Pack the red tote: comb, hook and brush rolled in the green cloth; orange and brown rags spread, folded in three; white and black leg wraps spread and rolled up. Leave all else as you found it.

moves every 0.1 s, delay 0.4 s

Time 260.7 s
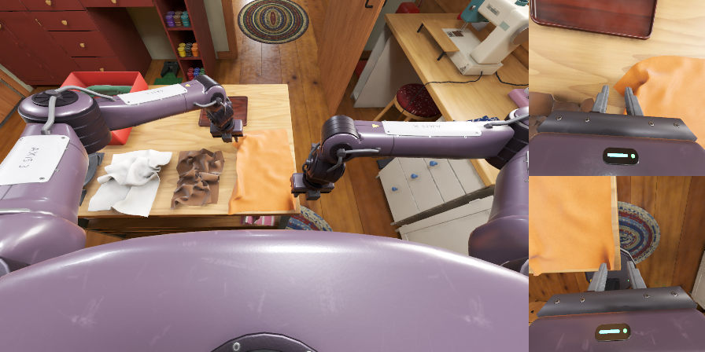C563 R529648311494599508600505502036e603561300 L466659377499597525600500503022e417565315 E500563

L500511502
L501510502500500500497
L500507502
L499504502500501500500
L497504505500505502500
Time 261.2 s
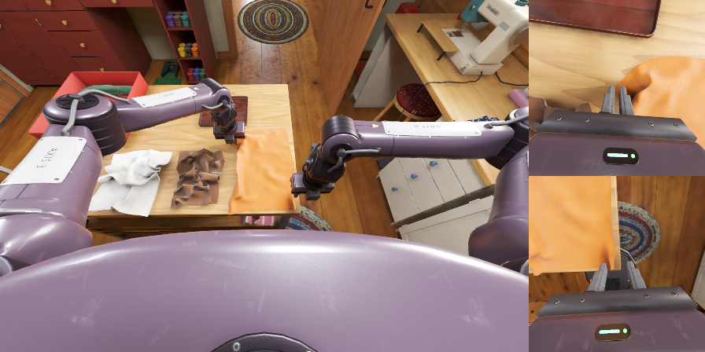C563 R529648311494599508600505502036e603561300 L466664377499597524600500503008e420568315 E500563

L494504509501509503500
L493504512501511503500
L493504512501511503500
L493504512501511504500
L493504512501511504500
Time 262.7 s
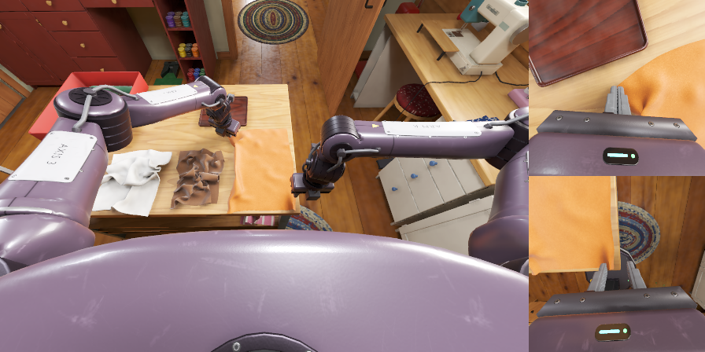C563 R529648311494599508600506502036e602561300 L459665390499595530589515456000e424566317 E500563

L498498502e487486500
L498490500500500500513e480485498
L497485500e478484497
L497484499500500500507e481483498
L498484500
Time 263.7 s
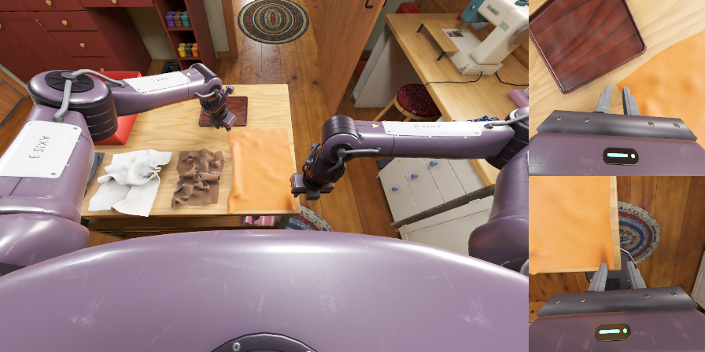C563 R529648311494599508600506502036e603561300 L457654391499595532584518448020e420558317 E500563

R499501504500497499503 L500500498499502500500
R499501505500496499500 L500499496500503501500
R499501507500494500507 L500498494500504501500
R498502508499492500500 L500497492499504501500
R498501509499491499504 L501496489499505501503
R497501511500489499500 L501497486499506501500
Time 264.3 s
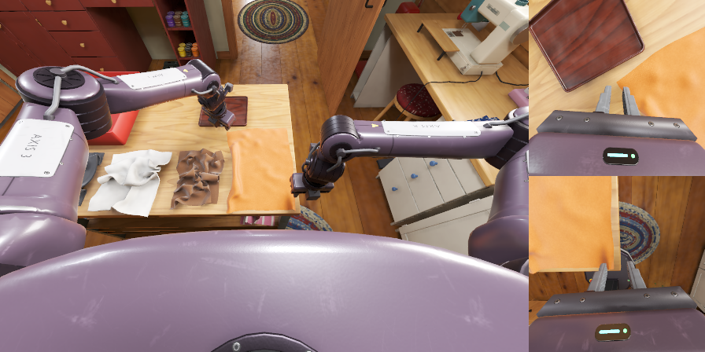C563 R529648311495600508600505506036e602561300 L457653389499595531582518446020e418557316 E500563

R497501512500488499505 L501496484499507501500
R497502513500487499500 L501496483499508501500
R497502514500486499506 L502496482499509501500
R497502514500486499500 L502497481499509501500e481488491
R497502514500486499505 L502498481498508501500e484488492
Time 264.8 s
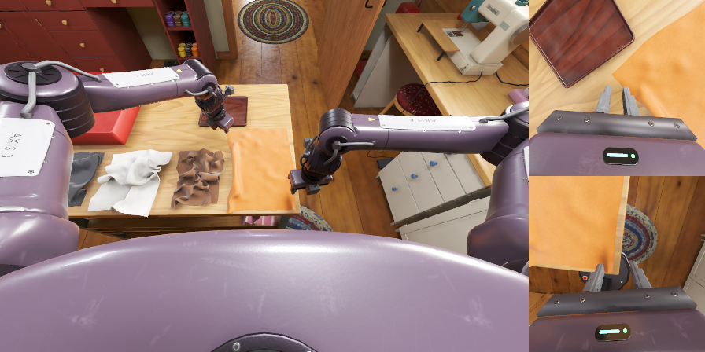C563 R527648316494600507597504523052e600560302 L458650382500595530576519438023e411553314 E500563

R497503513499486499500 L501499480498508501500e484491492
R496503514499486499505 L502499480499508501504e484491491
R496503514500486499500 L502500480499508502500
R497503514500486499505 L502499480499509502505
R497504513500487499500 L502500480499509501500
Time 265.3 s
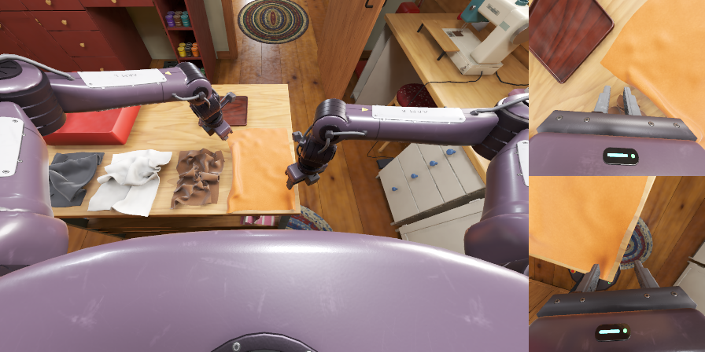C563 R526648323495600505588502548063e597559305 L459647371503596528565519426023e405549311 E500563

R497504513500487499505 L502501480498508501505
R497505513500486499500 L502502480498508501500
R497505514500486499505 L502502480499508502500
R496505514500486499500e492494505 L502502480499509502500
R497505513500486499505e492492505 L502502480499509501500
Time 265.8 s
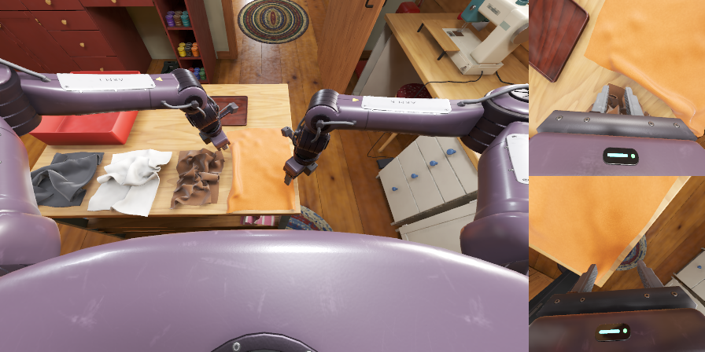C563 R524649329495600503572501569078e592558308 L459645359505596526551520417029e399547308 E500563

R497506513499486499500e493496504 L502503480499508501503
R496507513499486499505e494499503 L502503479499508501500
R497507512500486499500e494498503 L503503479499508502500
R497508512500486499506e494497503 L503504480498508502500
R497508513500486499500 L503505480498509501500
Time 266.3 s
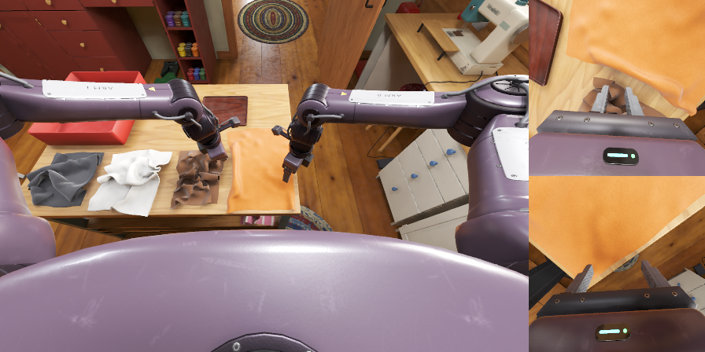C563 R523651336497600502550500586088e587557311 L460646347507597524536520409032e396546305 E500563

R497508512500486499504 L502504480499509501500
R497508511500487499500 L502504480499508501503
R497508511500488499504 L502504482499507501500
R497508510500489499500 L502505484499507501500e498496498
R498507508500490500500 L502504486499506502500e499497499
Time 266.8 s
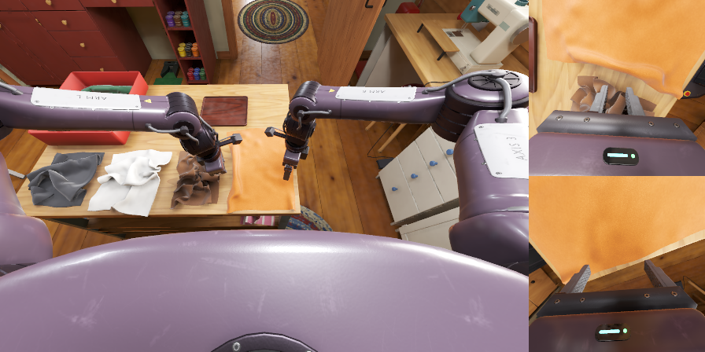C563 R521654342499600500525500597103e580557314 L461647335508598521521519404032e393546303 E500563

R499506507500492500500 L502503489499505501500e498497498
R499505506500494499503 L502503492499504500500e497499498
R499505505500495499500 L501503494500503501500
R499505504500496500500 L500503496500502501500
R500509502 L500503498
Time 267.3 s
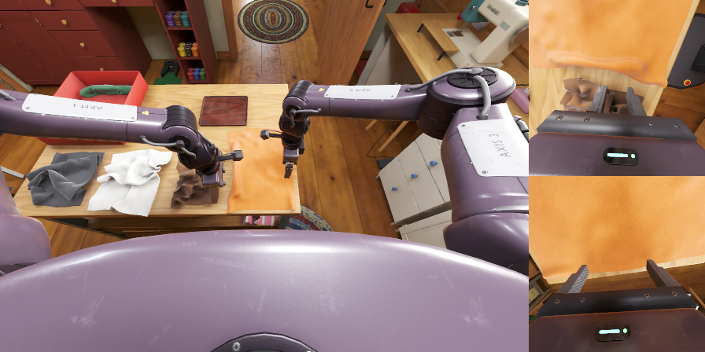C563 R519657347500600500504500600107e576557316 L462648325508598519507518402035e393545303 E500563

R501511502
R501513502
R500513502
R500513502
R500512501
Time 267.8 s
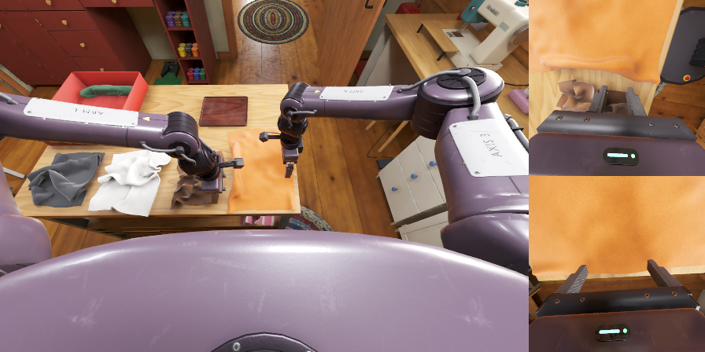C563 R519660348500600500497500600110e574559316 L462649322508598518503518402035e393546303 E500563

R500508501
L501501501
R503504502
R506504502
R509504502
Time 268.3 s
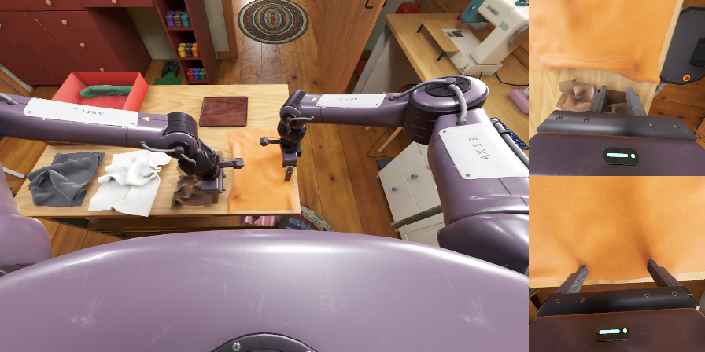C563 R519666348500600500497500600110e572562316 L462649322508598518503518402035e393546303 E500563

R510504502
R510504502
R510504502
R509504502
R509504502
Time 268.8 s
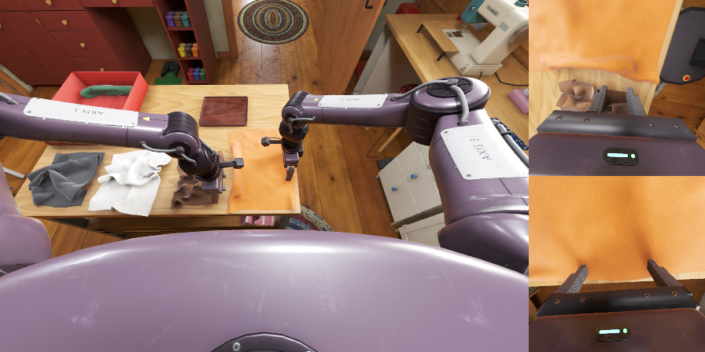C563 R521666348500600500497500600110e574561316 L462649322508598518503518402035e393546303 E500563

hold
R504503501500500500493
R503496500
R502487500
R501482499e512484498
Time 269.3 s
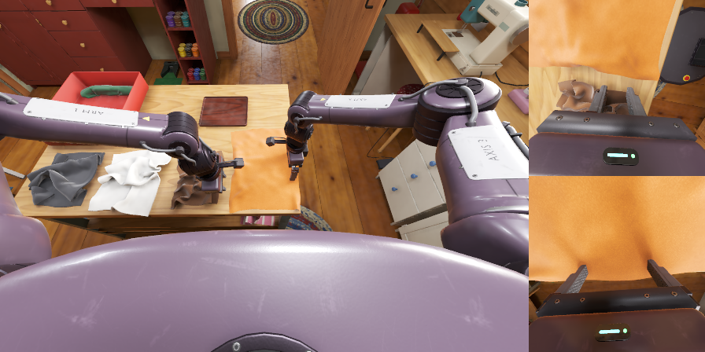C563 R525666349500600500497500600110e577561315 L462649322508598518503518402035e393546303 E500563

R501483498500500500493e511484498
R501491500
R501499502499500500494
hold
R500502501
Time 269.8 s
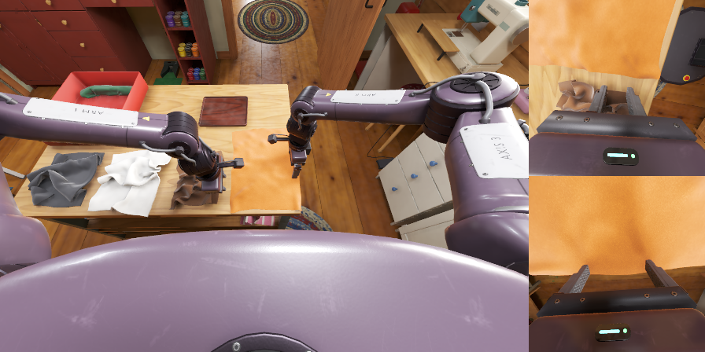C563 R526658347500600501497499600096e580556314 L462648322508598518503518402035e393546303 E500563

hold
hold
hold
R500502502 L500501501
hold
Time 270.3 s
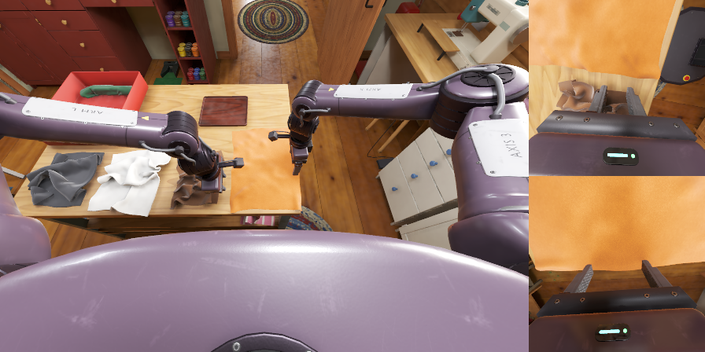C563 R526657347500600500497500600090e580555314 L462648322508598518503518402035e393546303 E500563

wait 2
R500500501 L501499501
R500494501e505489498 L501494501e498489498
R500486502e505481498 L500486501e498481498
R500480502e505475498 L500480501e498475498
R500477501e506473498 L500476501e497474497
R500473502e507471498 L501473501e496473496
